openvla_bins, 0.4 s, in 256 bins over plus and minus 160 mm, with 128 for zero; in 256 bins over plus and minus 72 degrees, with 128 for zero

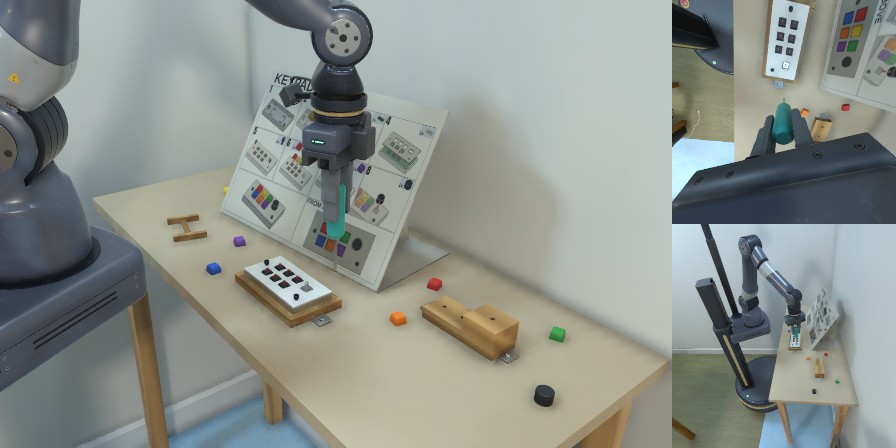R 1 -22 810, -2 90 43, 43 -38 82, 24. Camera 1308, 1 -90 -43

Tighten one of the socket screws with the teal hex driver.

88 147 149 129 102 116 1
